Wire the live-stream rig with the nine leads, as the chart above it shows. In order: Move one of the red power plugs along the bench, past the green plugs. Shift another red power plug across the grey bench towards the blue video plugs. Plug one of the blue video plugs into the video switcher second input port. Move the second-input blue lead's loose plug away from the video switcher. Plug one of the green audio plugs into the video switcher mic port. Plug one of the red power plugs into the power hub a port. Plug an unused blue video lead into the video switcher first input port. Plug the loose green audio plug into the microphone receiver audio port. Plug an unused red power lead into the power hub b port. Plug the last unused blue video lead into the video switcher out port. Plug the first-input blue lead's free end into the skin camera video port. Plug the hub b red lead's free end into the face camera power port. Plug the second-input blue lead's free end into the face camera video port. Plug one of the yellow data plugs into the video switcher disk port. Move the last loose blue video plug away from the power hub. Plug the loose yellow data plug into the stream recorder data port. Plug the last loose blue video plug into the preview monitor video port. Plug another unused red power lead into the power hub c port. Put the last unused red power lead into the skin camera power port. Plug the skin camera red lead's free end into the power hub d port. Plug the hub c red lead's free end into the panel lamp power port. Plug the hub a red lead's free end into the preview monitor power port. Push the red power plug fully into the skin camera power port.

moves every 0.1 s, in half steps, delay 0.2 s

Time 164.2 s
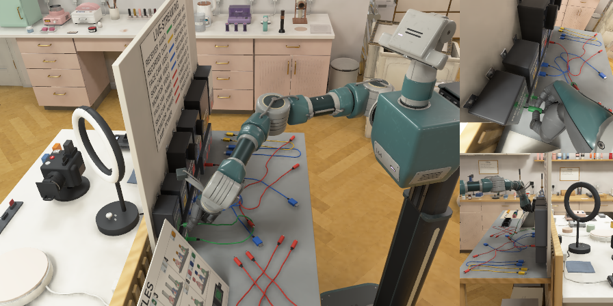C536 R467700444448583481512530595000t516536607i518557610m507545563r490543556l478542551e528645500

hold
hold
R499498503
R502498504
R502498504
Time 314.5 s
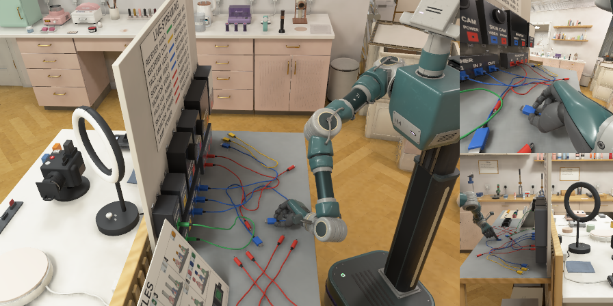C536 R533737485439575525497466594004t515533624i516560625m506543573r490540565l479539559e569667517

R500502511470502500500e464504554
R502504510468500500500i499503500e465512562
R500506506470500500500e473518559
R502508504473500498500e479520550
R503508501482500499500i499501501e489514531
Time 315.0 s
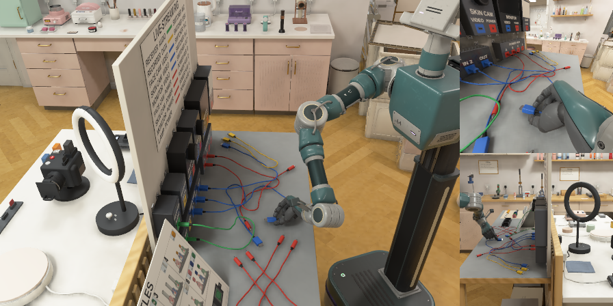C536 R533737487439579508500490599007t515531625i516563625m506544574r490540566l479539560e562667528

hold
Ri500499501
Ri500498500
Ri500497499
Ri500497499
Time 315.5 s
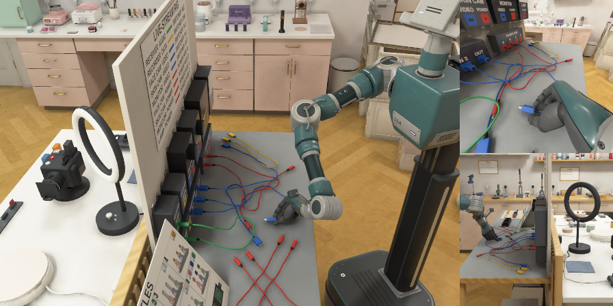C536 R533738487440580500500500600008t515531625i515565626m506544574r490540566l479539560e559670535

Rt499496499i499501499
R501500497t499495499i499503499e503510501
Re503514501
R502498495t499496500i500502500
R502498495e506514498
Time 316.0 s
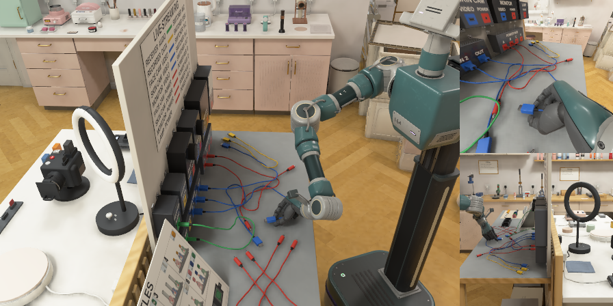C536 R533738487440580500500500600010t515529624i515564625m506544574r490540566l479539560e559671535

R501498493e506518500
Rt500501500e504514500
R504500498
hold
hold
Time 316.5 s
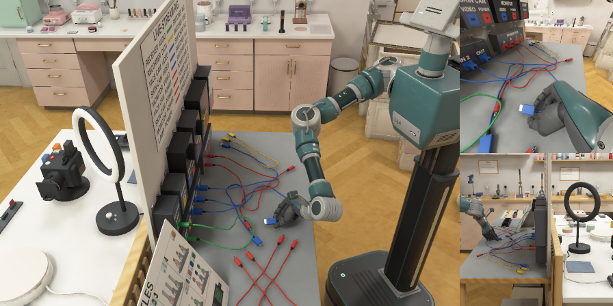C536 R533738486440580500500500600014t515525624i515566625m506544574r490540566l479539560e560674535

Rt500501501
R502498499507496501500
R501496497520488500500t500501501
R502496495529486501500
R501496493533492501500t500501500
R501496493531498502500
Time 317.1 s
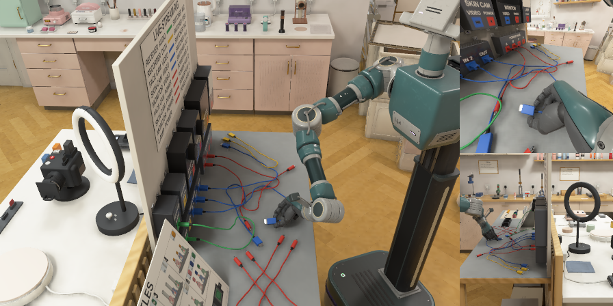C536 R533738486440580502496494600013t515527625i515566625m506544574r490540566l479539560e561674533

R502496495529500503500
R503496497522500502500t498500499
R502496499
hold
hold
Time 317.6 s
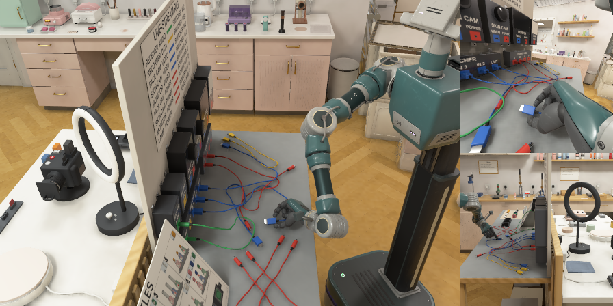C536 R533737485438576520493469595012t516528625i515566625m506544574r490540566l479539560e567668519

hold
hold
hold
R503500503
hold
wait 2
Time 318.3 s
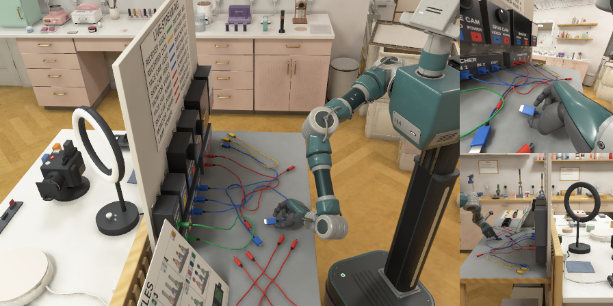C536 R533737485438576522493467594012t515528624i515566625m506544574r490540566l479539560e568668519

R502500499507502501500t500504500i500496500
R501500497512502502500
R502500495511502500500i500496500
R502500499506502500500t500503500i500495500
R501500502504500500500t500503500i499500500
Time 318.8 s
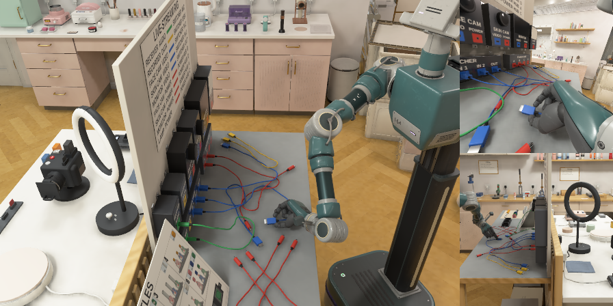C536 R533737485438574526494462592008t515530624i515563625m506544574r490540566l479539560e570668516

Rt500501500i500498499
Rt501505499i501493498m500500498r500500498l500500499
Rt501507498i502490497m500500497r500500497l501500497
hold
R503500501497500499500t500508498m500500497r500500497l501501497
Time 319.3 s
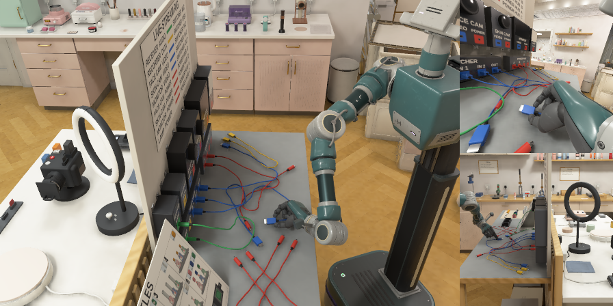C536 R533737485438573528494460591006t515531624i515562625m506544573r490540565l479539559e571668514

R502502506487500499500m500500497r500500497l501500497
R501504508476500499500m500500497e469494535
R500504511471500499500m500500497r500500497l500500498e462498550
R500506511469500498500e463506557
R500506511469500498500m500500497r500501497l500500498e465510558
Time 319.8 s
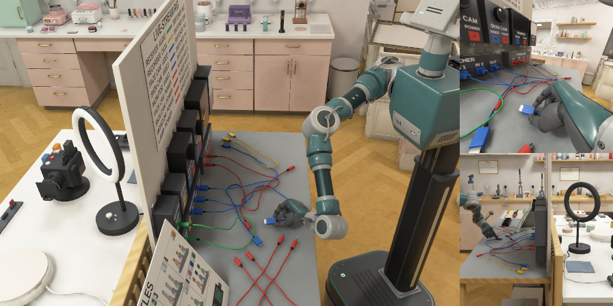C536 R533737485438576520494470595006t515532624i516562625m506544569r490540561l479539555e568666518

R500508511471500499500e471516560
R499508509473500498500m500500497l500501498e477522555
R500508506478500498500e484524550
R502504504487500499500m500501498r499501499
hold
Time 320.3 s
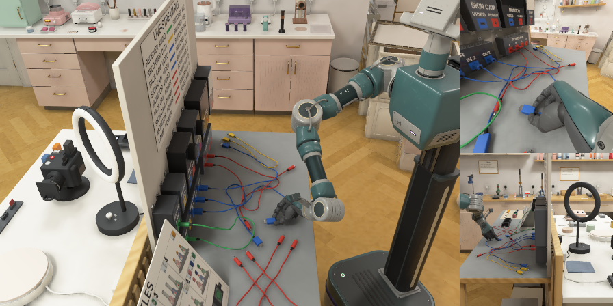C536 R533738487440580499494496600006t516532624i516562625m506544565r490541558l479540552e559669533

hold
Rt500510497i501489497r500502499l500501500
R501500502t501518494i503482494r500501500e502512504
R501498502t502523491i504477491r500501500e500512506
R501496502i504476491
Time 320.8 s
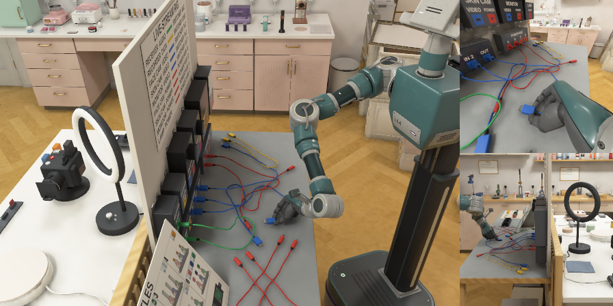C536 R533738487440580496494500600006t516532624i516562625m506545564r490542556l478541551e558670537

R502490499t501516495i500483494m500500499r500501499l500500499
R502482499t503509497i495489496e497482497
R502466499t507509498e492460492
R501450502t508510497i499490496e489444494
R493432509t504512497i500490497e485418500
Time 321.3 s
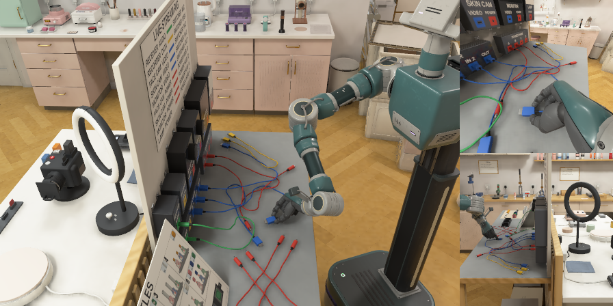C536 R532735487440580497494500600006t513532624i517561625m506545563r490543556l478542551e558670538

R481420521500502500500e484398509
R468416533500504500500t500513496i501489497
R461418542500506500500t500511497i502489497e490408532
R456420546500506500500
R456420546501506502500t500511497i502487496
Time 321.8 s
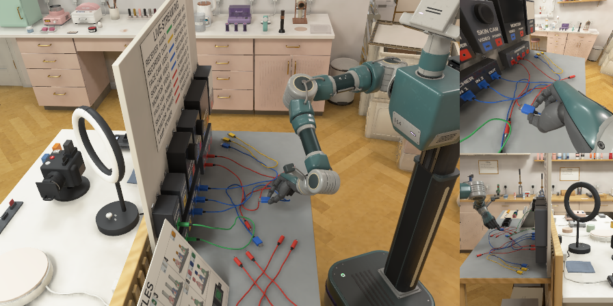C536 R527717493440580497496500600006t517532624i515562626m506545563r490543556l478542551e554649540

R458422545501506502500t499510497i501489496
R458420545501508502500e503434540
R456422546500508500500i502489497e507432538
R455426547500506500500
R449442554501506502500e508456540
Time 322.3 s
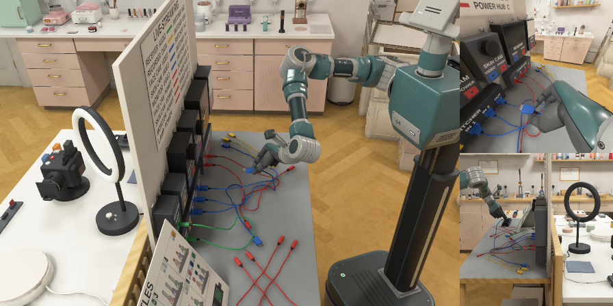C536 R515695506439579501502500600006t516532624i515562625m506545563r490543556l478542551e552630552

R443464561501508502500e508466534
R441504557501508502500e500494526
R442540548501506502500
R441554531t501512497i502488496
R442546516500502500500e485552495
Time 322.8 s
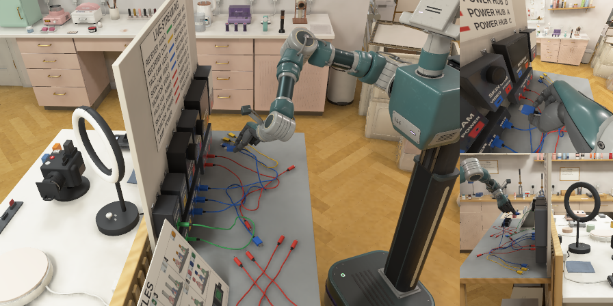C536 R500688520439579505508500600006t516532624i516562626m506545562r490543556l478542551e554620562

R449530508t501514496i502485495
R460516503t501517494i502483494
R478504500t502519493i503481493
R496500500t501517494i502483494
Rt500510497i501489497
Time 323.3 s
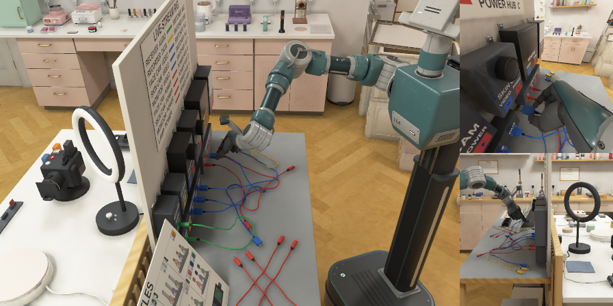C536 R485697524439579505509500600006t516532624i515561625m506545562r490543556l478542551e551630561

hold
hold
Rt501510497
R503498497
hold
R505500496
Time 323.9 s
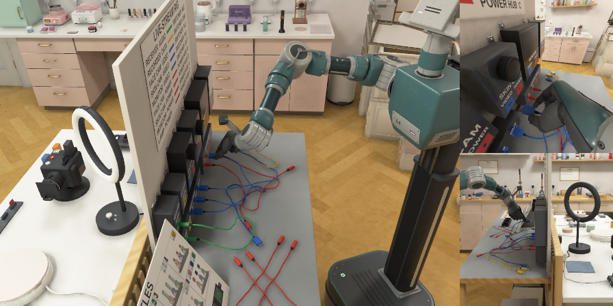C536 R485697524439579505509500600006t515532624i515562626m506545562r490543556l478542551e551630561

hold
R504498498
hold
R494496502
R481496506502502499500
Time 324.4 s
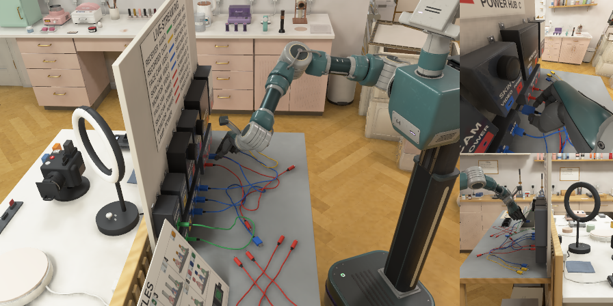C536 R485697524439579505509500600006t515532624i515562626m506545562r490543556l478542551e551630561

R473498507502504499500
R473498503
R479496502
R487496501
R494498500
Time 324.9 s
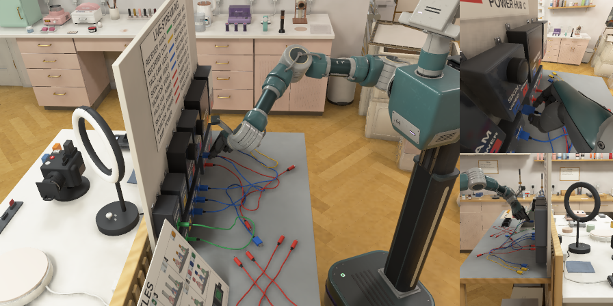C536 R479696525439579507511499599006t515532624i515562626m506545562r490543556l478542551e551632559

R496500502
Rt500511497i502487496
R498500501t501513496i503484495
Rt502516495i503482494
Rt503518494i503480492
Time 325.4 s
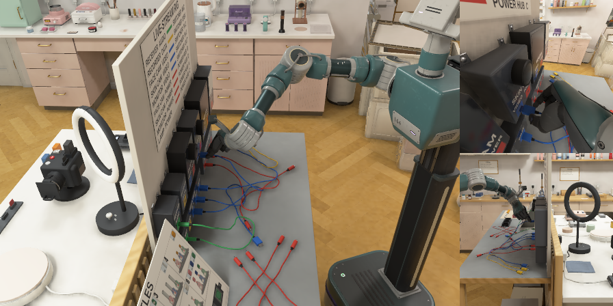C536 R477696526439579507511499599006t514532624i515562626m506545562r490543556l478542551e551633558

Rt504520493i504478491
R497498499t505531486i506468484m500500501
R490498498t506536483i507465481
R488500496t506536482i506464480e497520493
R490500496t508535483i507463480e497520499
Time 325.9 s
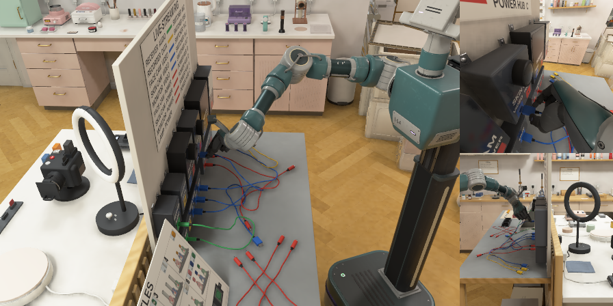C536 R477696526439579507511499599005t513533624i516561625m506545563r490543556l478542551e551633558

Rm500500499e497514499
R492500497
hold
hold
R497500499t505518494i504480493
R502498499t500499500i500499500
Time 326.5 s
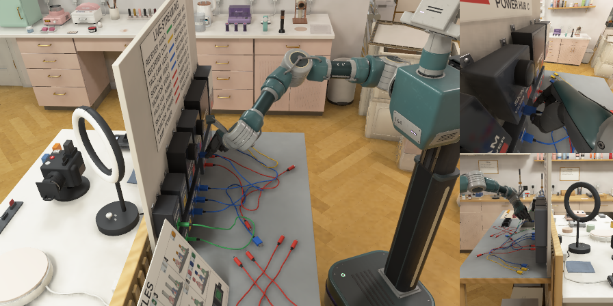C536 R476696526440579507511499599004t512534623i515562625m507545562r490543556l478542551e550636558

R502500499500500504500i500501500
R504502500499500509500t500498500i499501500
R513506501501500513500t500499500i499501500
R523506499502500516500t500498500i499502500
R525506498502500516500t502493500i500505499m500498503r500498503l501499503
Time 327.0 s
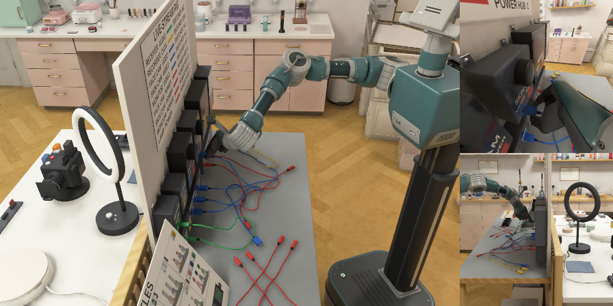C536 R476697525437578507511500599008t511532623i515564626m507545562r490543556l478542551e550635559

R521504498501500513500m500499507r500499503l500499503
R512502497500500506500t503496501i500502500m500499505r500498507l501498506
Rm500500506r500500504l500499503
Rm500500503r500499502
Rt501500500r500500502l500500502
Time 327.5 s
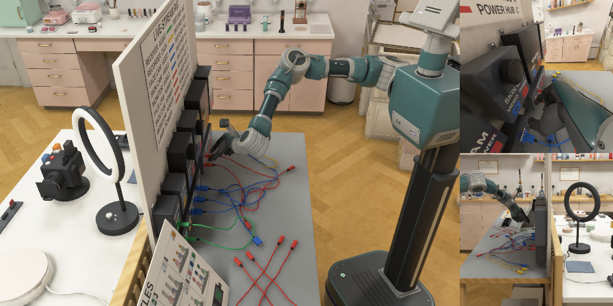C536 R480698526429570508511500599016t513525624i515569625m507543568r490542560l478540554e550635561

Rm500500502
R514498496t500504500i500495499m500501504r500499504l501500503
R539496490498500496500t501508499i501490498m500501503r500499502
R566496481499504492500t500501500i500497500m499501502r500499502
R585504469500508489500t500503499i500497499
